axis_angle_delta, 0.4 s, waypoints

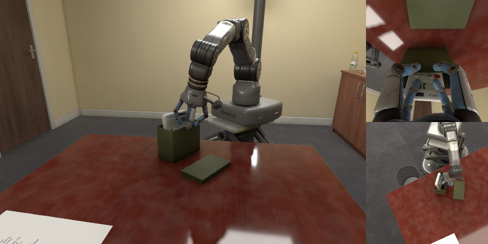R 173 -453 129, -28 -6 -96, -51 -84 20, 39, tips 0 -26 123, 25 0 123, 0 26 123, -26 0 123. Camera 789 -906 390, -78 54 -32, 58 82 -1

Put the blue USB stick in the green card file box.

position: 4.4 1.0 5.1; rotation: 0.75 0.62 -0.23 0.1; gripper: 6.9; thumb: 0.0 -1.5 0.0; index: 1.6 0.0 0.0; middle: 0.0 1.5 0.0; ring: -1.5 0.0 0.0
